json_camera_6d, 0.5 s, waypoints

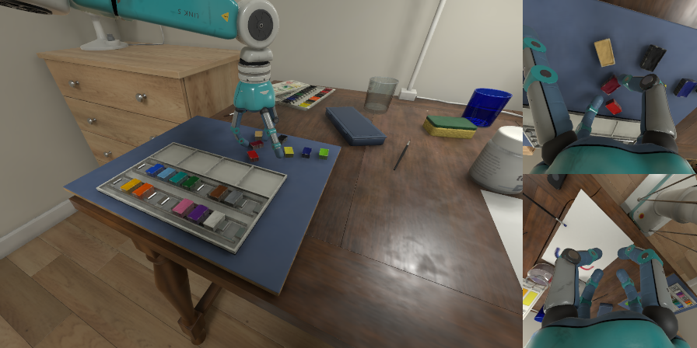R 362 41 41, 0 80 60, -87 -30 38, 34, tips 0 -24 123, 24 0 123, 0 24 123, -24 0 123. L -13 -78 501, 0 80 60, 86 -30 41, 34, tips 0 24 123, 96 0 108, 0 -24 123, -95 0 110. Base. Head 29 37. Camera 267, 0 -80 -60
{"right": {"position": [0.362, 0.041, 0.041], "rotation": [-0.485, 0.526, -0.699, -0.874, -0.295, 0.385], "gripper": 0.034, "thumb": [0.000, -0.024, 0.123], "index": [0.024, 0.000, 0.123], "middle": [0.000, 0.024, 0.123], "ring": [-0.024, 0.000, 0.123]}, "left": {"position": [-0.013, -0.078, 0.501], "rotation": [-0.509, -0.517, 0.689, 0.861, -0.304, 0.408], "gripper": 0.034, "thumb": [0.000, 0.024, 0.123], "index": [0.096, 0.000, 0.108], "middle": [0.000, -0.024, 0.123], "ring": [-0.095, 0.000, 0.110]}, "base": [0.000, 0.000, 0.000], "head": [0.505, 0.639]}

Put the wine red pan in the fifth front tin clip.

{"right": {"position": [0.362, 0.041, 0.041], "rotation": [-0.485, 0.526, -0.698, -0.874, -0.295, 0.385], "gripper": 0.034, "thumb": [0.000, -0.024, 0.123], "index": [0.024, 0.000, 0.124], "middle": [0.000, 0.024, 0.124], "ring": [-0.024, 0.000, 0.124]}, "left": {"position": [-0.013, -0.072, 0.506], "rotation": [-0.510, -0.516, 0.688, 0.860, -0.305, 0.409], "gripper": 0.011, "thumb": [0.000, 0.020, 0.123], "index": [0.096, 0.000, 0.109], "middle": [0.000, -0.019, 0.123], "ring": [-0.097, 0.000, 0.109]}, "base": [0.000, 0.000, 0.000], "head": [0.508, 0.638]}
